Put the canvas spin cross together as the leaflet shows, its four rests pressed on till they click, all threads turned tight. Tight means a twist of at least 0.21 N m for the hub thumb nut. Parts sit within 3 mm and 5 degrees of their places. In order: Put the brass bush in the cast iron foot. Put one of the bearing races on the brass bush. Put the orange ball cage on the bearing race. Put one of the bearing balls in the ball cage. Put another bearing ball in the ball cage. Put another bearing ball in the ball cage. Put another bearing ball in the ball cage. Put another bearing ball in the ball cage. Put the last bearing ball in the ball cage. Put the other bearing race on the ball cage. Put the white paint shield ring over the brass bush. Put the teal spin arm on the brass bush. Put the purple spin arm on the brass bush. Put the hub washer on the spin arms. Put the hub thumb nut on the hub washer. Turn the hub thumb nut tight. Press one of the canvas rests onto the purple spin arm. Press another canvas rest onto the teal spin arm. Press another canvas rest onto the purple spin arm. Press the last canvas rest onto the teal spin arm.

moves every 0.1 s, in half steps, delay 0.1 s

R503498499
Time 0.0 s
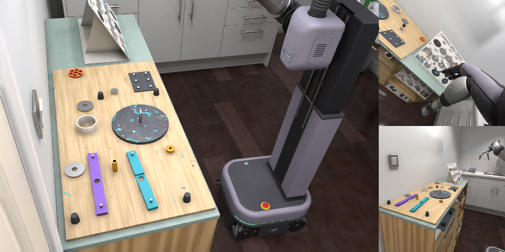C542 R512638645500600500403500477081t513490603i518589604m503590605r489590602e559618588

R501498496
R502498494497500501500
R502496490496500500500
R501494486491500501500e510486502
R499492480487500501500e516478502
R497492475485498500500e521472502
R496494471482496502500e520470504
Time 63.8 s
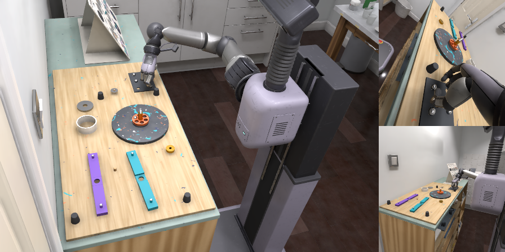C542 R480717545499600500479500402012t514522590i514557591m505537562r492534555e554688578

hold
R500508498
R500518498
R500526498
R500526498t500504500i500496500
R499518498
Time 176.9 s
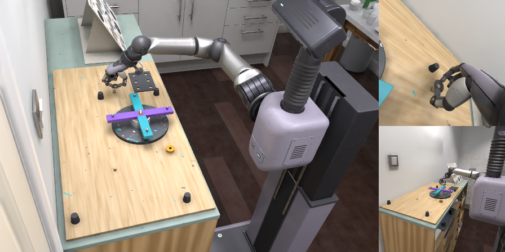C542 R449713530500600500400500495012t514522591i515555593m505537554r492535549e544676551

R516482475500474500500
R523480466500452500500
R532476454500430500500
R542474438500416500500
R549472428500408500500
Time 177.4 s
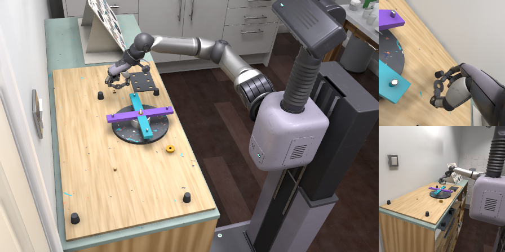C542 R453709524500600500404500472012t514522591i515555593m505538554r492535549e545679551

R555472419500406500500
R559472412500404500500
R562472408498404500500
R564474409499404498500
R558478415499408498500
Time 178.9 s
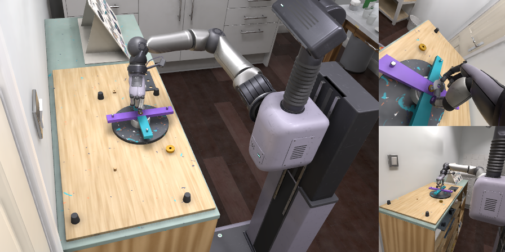C542 R477703489500600500505500400012t514522591i515555593m505538554r492535549e537665547

hold
R500500498499500496500
R500500498498500491500
R499500498498500485500
R498500500497500481500
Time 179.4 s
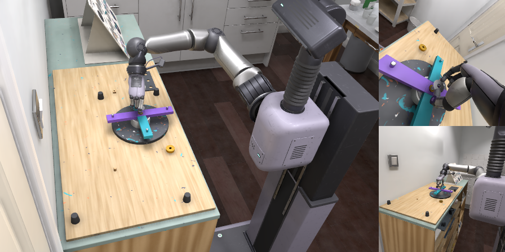C542 R477703489503600499505499400012t514522591i515555593m505538554r492535549e537664546

R500504500496500483500
R500506500497500487500
R500512498
R500518498
R502522499
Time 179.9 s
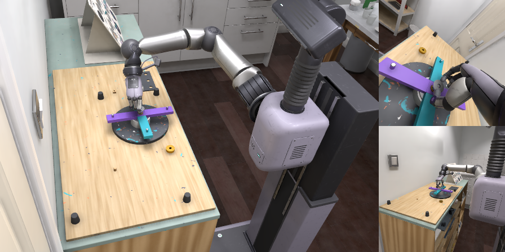C542 R476705489513599497505496400012t514522591i515555593m505538554r492535549e534662544

R502524499t500503499i500496498r500501499
Rt500501499i500499499r500500499
R500508498t500499500i500501500r500499500
R500502498500502500500t500497500i500502500r500499501
Rt500496500i500504500r500500501
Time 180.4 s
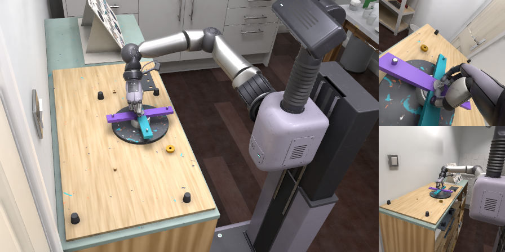C542 R476708489513599497505496400013t514521591i514556592m505538554r492535548e534663544

Rt499494500i499507500m500499503r500500503
Rt499497500m500500505r500499504
Ri499503499m500500505r500499505
Ri500501499m500500505
R500494498r500500502
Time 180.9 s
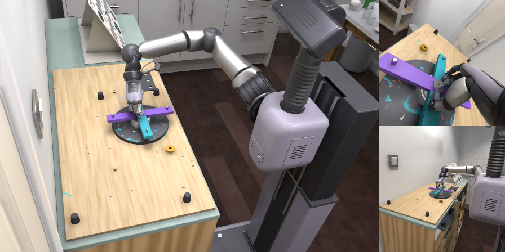C542 R476708489513599497504496400021t513516591i513563592m505537559r492534553e534663544

R500486498r500500501
R502470499m500500501r500500501
R502454499m500500501
R502450499
R500456498
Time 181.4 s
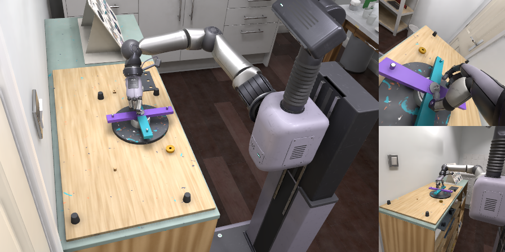C542 R477703489513599497504496400021t513516591i514563591m505537562r492534555e534662544

R500470498
hold
hold
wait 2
Ri500501502m500500501
Rt501496506i500506508m500501510
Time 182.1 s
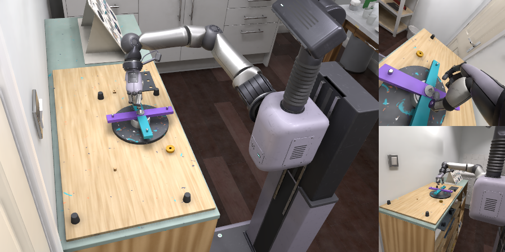C542 R476699489513599497504496400021t513516591i514563591m505537562r492534555e534660544

Rt501487512i502516513m499511529
Rt501478512i504520510m499537539
Rt499479506i506518504m500549531
Rm501540514
Rt498494499m501522502
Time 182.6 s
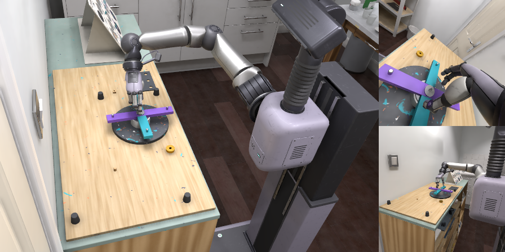C542 R476699489513599497504496400067t514496604i517585605m504567604r492534555e534660544

Rt499497500i501501500
hold
hold
R505492495
R511486490t500504502i500498501m500498500
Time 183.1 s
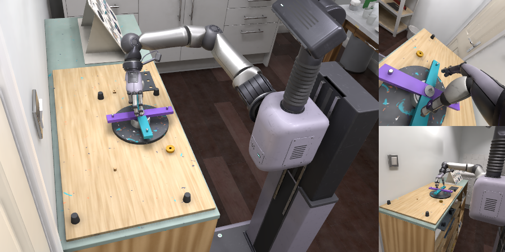C542 R476699489513599497504496400081t512489603i520589604m505589606r492534555e534660544

R517486482500496502500t500512501i500489501m500490500
R525494473500490502500t500512501i500488501m500489500
R540506456500478506500t500512500i500488500m500489500
R556518440500466508500t500511500i500490500m500489500
R573528423499456512500t500512500i500489500m500488500
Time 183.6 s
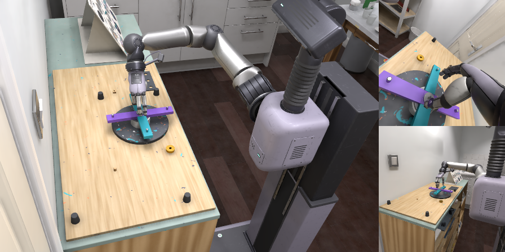C542 R480697485512599497509496401062t513502605i520577605m505578606r492534555e535660544

R584536412499452512500t500506500i500494500m500490500
R586542410499450512500t500504500i500496500m500495500
R586544412499452512500t500502500
R572542427500460510500t501513498i500493499m500495498r500500499e476486480
R555538444498470508500t500501500i500499500m500498500r500501500e478494482
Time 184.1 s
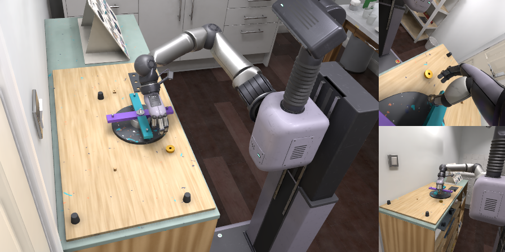C542 R496705468503600500542499409041t513513605i520566606m505566606r492534555e532658542

R536532464499482504500i500499500m501500500r500500501
R522526477i500502500r500500501
R512518486m500501500
R506512493
R503506497
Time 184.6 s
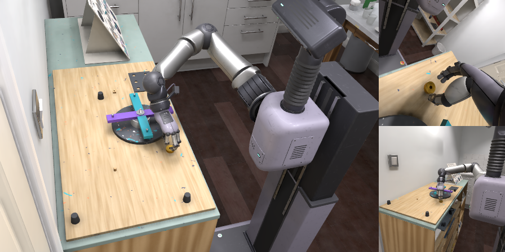C542 R504712460500600500555500416038t513514605i520565605m506565605r492534556e528657539

hold
hold
hold
R502510499
R502522500t500505500i500496500m500496500
R502530500t500506500m500495500
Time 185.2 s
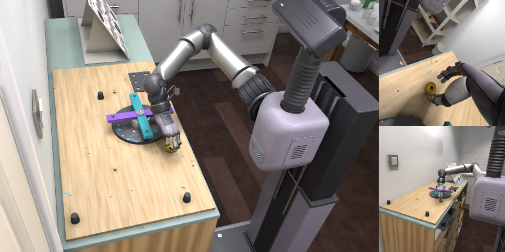C542 R504713460500600500554500416038t513514605i520565605m505565605r492534556e528657539

R502530500i500495500m500495500
R500520498t500505500i500496500m500495500
Rt500505500i500496500m500495500
Rt500505500i500496500m500495500
Rt500501500i500501500m500499500
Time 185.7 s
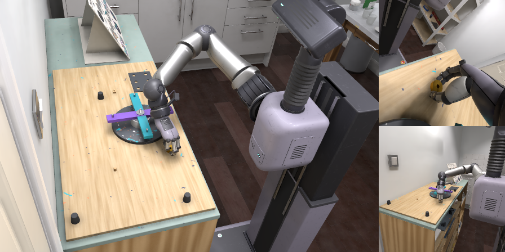C542 R504718460500600500554500416025t513521605i520559605m505558605r492534556e528658539

Rt501510497i500497499m500496498r500500499
Rt502519494i499492498m500492496r500500497
Rt502525491i499488497m500488495
Rt501523492
R502500499m500487495r500500498
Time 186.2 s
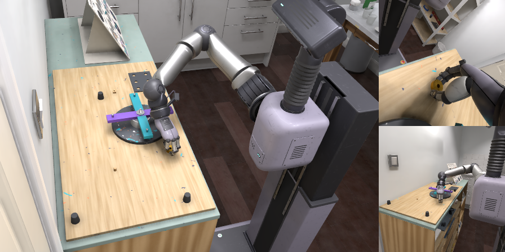C542 R504718460500600500554500416021t514523604i520557605m505557605r492534553e528658539

Rr500500498
R500494500r500500498
R500484502
R495474505i498490497r500500498
R489468512
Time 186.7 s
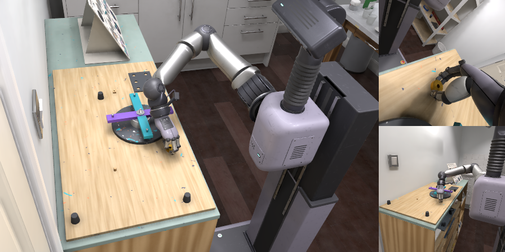C542 R504717461500600500554500416021t513523604i521556605m506557605r492534551e528658539

R478464521500496500500
R467460533500490500500t502523491r500501498
R453454550500484500500
R436446567500480500500
R422442582502478500500
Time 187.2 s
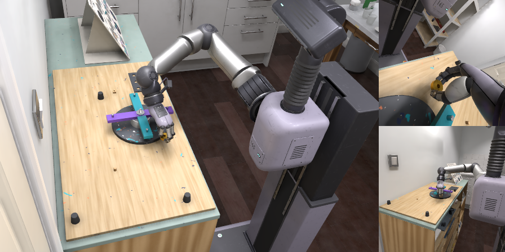C542 R498709467500600500559500419021t513523604i520557605m506557605r492535548e529658540

R414438588502476500500t502523492r500501499
R417444587502476500500
R425454580500476500500
R441472564502482500500
R460492544
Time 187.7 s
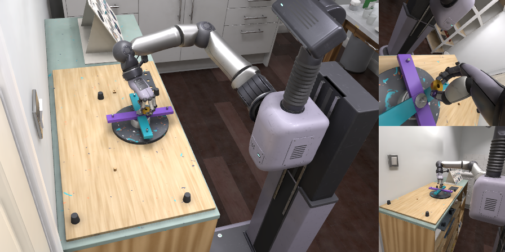C542 R481698485500600499572499431021t513523604i520557605m506557605r492536547e526654536

R478506523
R492510508502498500500
R498508501
hold
hold
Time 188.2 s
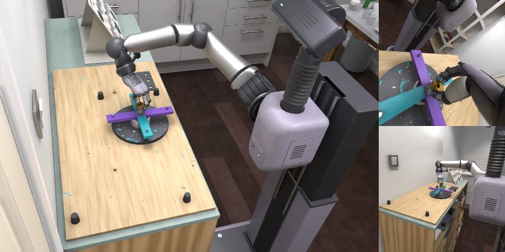C542 R476699490500600500574500433021t513523604i520557605m506557605r492536547e524653533

hold
R502500499499500498500
R503504497497500495500
R503508497
R502512499
R502516499
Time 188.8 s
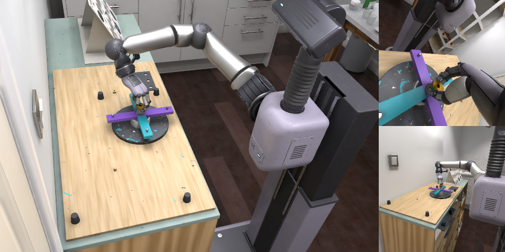C542 R476700490502600499574498433021t513523604i520557605m506557605r492536547e523654533

R502518499
R502512499
hold
hold
R502500499500544500500t503523492
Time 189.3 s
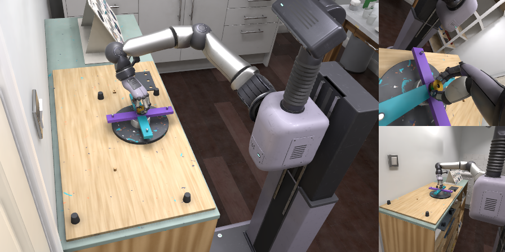C542 R477703490502600499574498433021t513523604i520557605m506557605r492536547e523654533

R502500499500590500500e557538561
R502500499500624500500
R502500499500634500500
R501500496498636500500
R501500496498636501500
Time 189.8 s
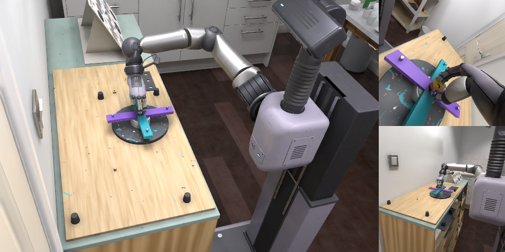C542 R477703490501600499514499401021t513523604i520557605m506557605r492536547e534662544

R501500496498636501500
R499500496498638501500
R499500496498638501500
R499500496500638502500
R497500495500638502500
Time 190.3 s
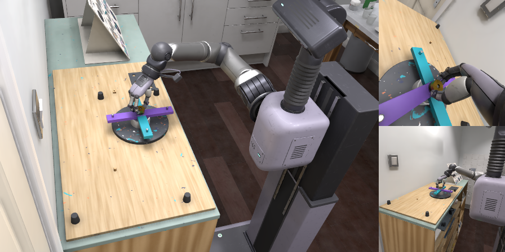C542 R477703490499600498424498435021t513523604i520556605m506557605r492536547e547681552

R497500495500638502500
R497500497500638502500
R497500497501638502500
R496500499501638502500
R496500499504638501500
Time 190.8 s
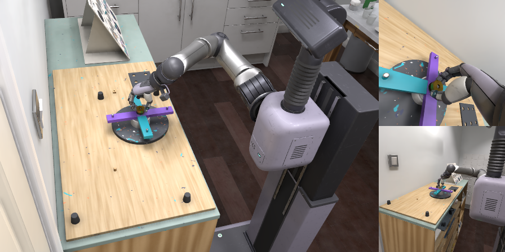C542 R477703490499600499404499528021t513523604i520556605m506557605r492536547e541670549

R496500499504638501500
R496500499504638499500e426388391
R496500499504638501500t505524492e443386379
R498500500504632501500t504518494i499493498m499491497e462392377
R498498500504596501500t501506498i500498499m500497499e480420404
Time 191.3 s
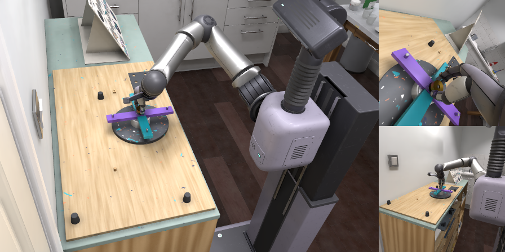C542 R477703490499600501472499596021t513523604i520556605m506557605r492536547e525645530

R498498500502544500500t500499500i500501500m500501500e497448444
R500498500498472500500t500498500i500502500m500502500
R502498500497412497500t501497500i500503500m500503500e541500551
R504496499497374497500t500496500i500505500m500504500
R507496498499360498500t500495500m500504500r500499504e562570616
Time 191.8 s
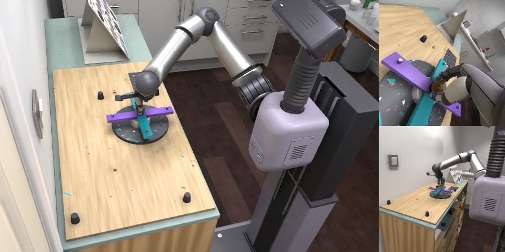C542 R476703490500600500472500596028t513519604i520559605m506560605r492536547e526634522

R505498495500356500500t499496500i500503501e559638634
R504500493500356500500t500498500r500499505e559694630
R501498496501356502500r500499505e563708602
R500498502501358502500t500501500
R500498506501358502500
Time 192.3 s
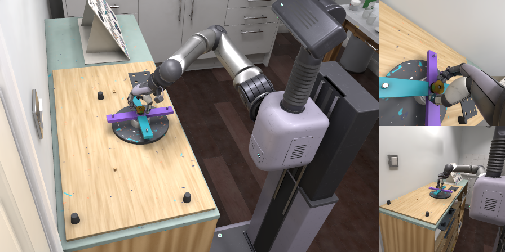C542 R477703489502600499403502523036t513515604i520563606m506563605r492534553e538662546

R501498504501358502500i499501500r500500501
R500498500500356502500r500500501e529548509
R498500500500356502500
R499500498498356501500
R499498498498356501500
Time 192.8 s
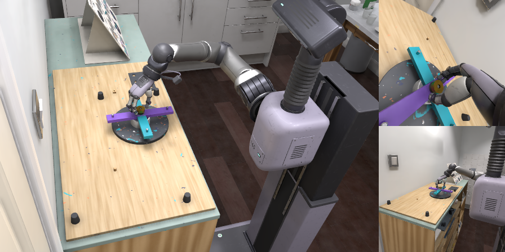C542 R477703490502600501431502427035t513515604i520563606m506563605r492534555e547680551

R499496498498356501500
R499496498498356501500
R499496498498356501500e417402436
R499496496498356501500
R501498494498354500500
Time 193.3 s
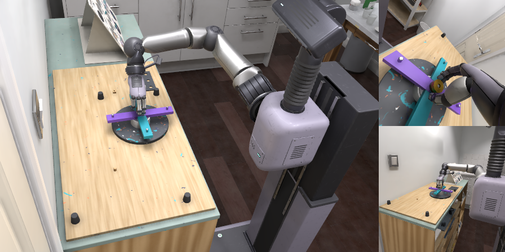C542 R477703490500600501529501404035t513515604i519563606m506563605r492534555e535662545

R501498494498354500500
R501498494498354500500
R501498496498364500500t500504500i500495500m500496500
R502498499500404498500t500505500m500495500
R502498499i500494500
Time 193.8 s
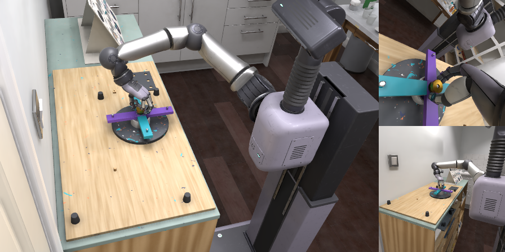C542 R477703489500600500597500476031t513517604i519561606m506561605r492534555e519652527

Rt500504500m500496500
R502498500500496500500t500504499i500497499m499498499
Rt501512497i500493498m499495498r500500498
Rt502519494i499490497m499492497
Rm500492497r500500497
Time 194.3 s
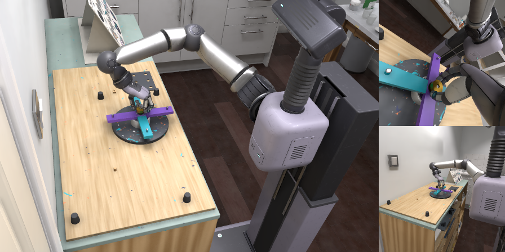C542 R477703490501600500599499490023t513522604i520557605m505557605r492534554e517651523

Rt502519494i499488497m500491497
R502498499500526502500t502519494r500500498
R502498499500570502500t502520494i498487497m500491497r500500498e521514538
R502498500500610502500t502519495i498488497m500492498r500500498
R502498500500632500500t502516495i498491497m500494498r500500498
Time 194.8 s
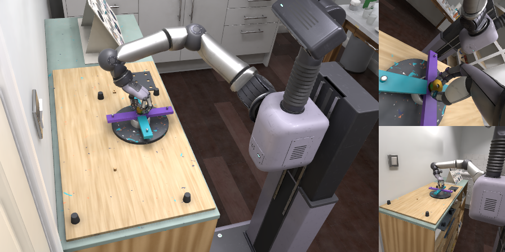C542 R477703489499600500595501468021t512523604i520557605m505556604r492534551e518651526

R502498500500642500500t503512497i499492498m500496499r500500498
R502498499498644500500t503508498i499494498m500497499r500501498
R502500499498646500500t504505499i499495499m501498499r500501498
R502500499498644500500t504504499i499496499
R503500497498644500500r500501500
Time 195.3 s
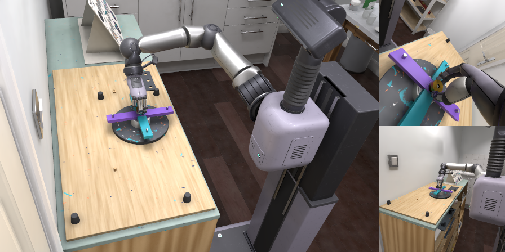C542 R477703490500600501521501402022t511522604i520557605m505557605r492535548e533659543

R501500496498644501500t503506499i499494499
R501498496498644501500t503510498i498492498m500494499r500501500e554598524
R501498496500646502500t504514496i498491497m499493498
R501498496500646502500r500500499
R501498496499646504500i499492498
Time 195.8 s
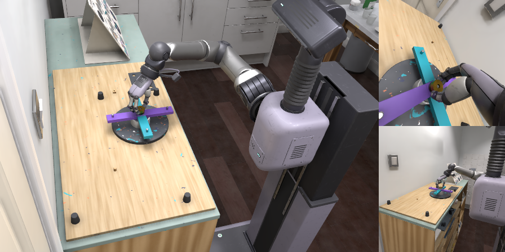C542 R477703490502600501426502433022t512522604i520557605m505556605r492536548e546679551

R500498498499644504500r500500499
R501498496501644504500t504515496i499491498
R501498496501646502500
R499498496501646502500t503514497
R499498498501646502500
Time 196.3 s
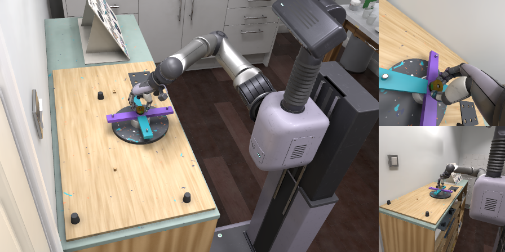C542 R477703490501600499405502532021t512522604i520557605m505556604r492536547e540668549

R499498498504644501500t503512497i499492498m501495499e420384400
R501500496504644499500t504511497i499493498m501496499e434380385
R500500498504644499500t504510497i499494498m500497499e452376371
R500498498504622501500t502505499i499497499m500498499e473394384
R499496498503578503500t499500500i500499500m499500500e490430417
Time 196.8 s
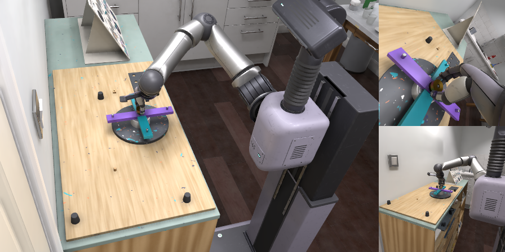C542 R477703490501600499480501598022t513522604i520557605m505556605r492536547e525643528

R498496500501510502500t499498500i500501500m500501500
R500498500500440500500t500497500i500502500m500502500
R502498500500390500500t501496500i500504500m500503500
R502498499502366500500t501495500i500505500m500505500r500499502e559534595
R503498497502360500500t501497500m500504500r500499504e564572617
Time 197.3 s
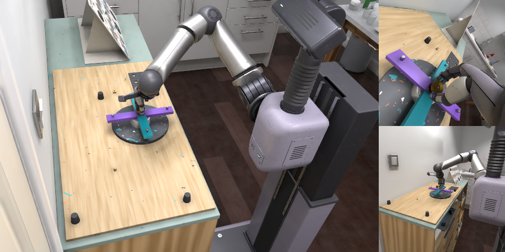C542 R476703490500600499463501593030t512518604i520560605m505560605r492536547e527634523

R503498497502362500500r500498505
R503498497500370500500r500499505e562656616
R502498492500378502500r500499504
R502500492500386502500r500500503
R499502496501384502500r500500502e537674532
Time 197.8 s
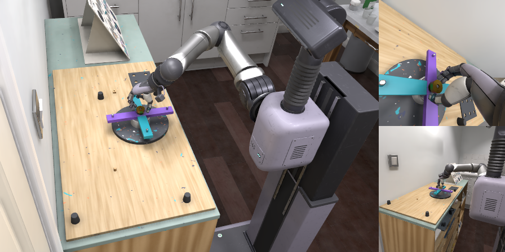C542 R477703489501600499403501522035t513515604i520563605m505563605r492534554e540658547

R500502500502374500500e539612516
R501502504502364500500
R501498504500360502500e517506506
R500496502500356502500
R499498498500356502500
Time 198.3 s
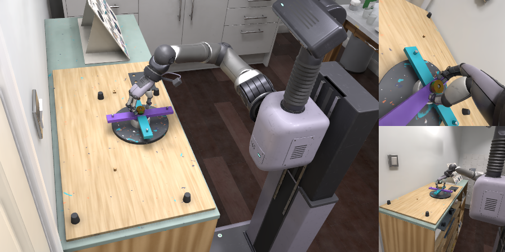C542 R477703490502600501425501434035t513515604i520563605m505563605r492534555e547681551

R499496496498356501500
R499496496498356501500
R499496498498356501500
R499496498498356501500
R499498496498356500500
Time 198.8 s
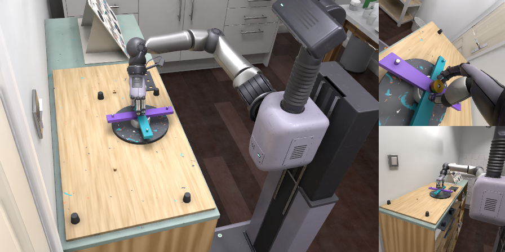C542 R477703490500600501520501402035t513515604i520563605m505563605r492534555e536665546

R501498494498356500500
R501498494498356500500
R503498497498356500500i500499500
R502498499500386498500t500505500i500495500m500496500
R500498498500432498500
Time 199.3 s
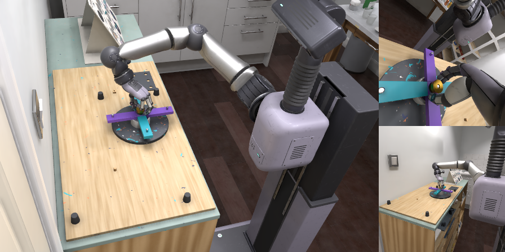C542 R477703490499600500595500469035t513515604i520563605m505563605r492534555e519653529

R502498499500472500500i500495500m500496500
Rt500504500i500497500m500496500
Rt500504500m500498500
Rt501513497i499494498m500495498r500500498
Rt502521493i498490497m500492497
Rt502522493i498490497m500492497r500500497
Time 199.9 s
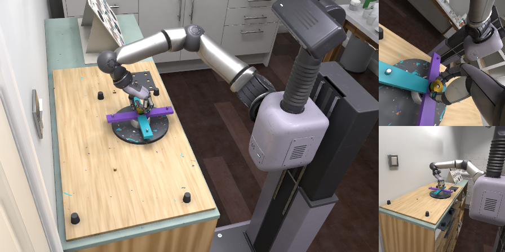C542 R477703490500600500599500489024t512521604i520557605m505557605r492534555e517651524

R502498499t503522493i499488497m500490497
Rt503520494m500491497r500500498
R502498499500528500500t503519494i499489497r500500498
R502498499500574500500t503517495i498491498m500494498r500500498
R502498500500614500500t503513496i498493498m500495498r500500498
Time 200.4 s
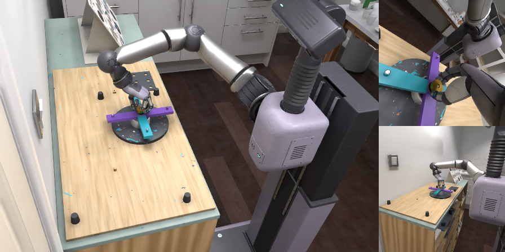C542 R477703489500600500598500481021t512522604i521556605m505556604r492534551e517652524

R502498500500636500500t503511497i499494498m500497499r500500498
R502498500500642500500t502509498i499495499r500501498
R502498499500644500500t502508498
R502498499498644500500t503511498i499493499r500501499
R503500497498644500500t503511497m499495498r500501499
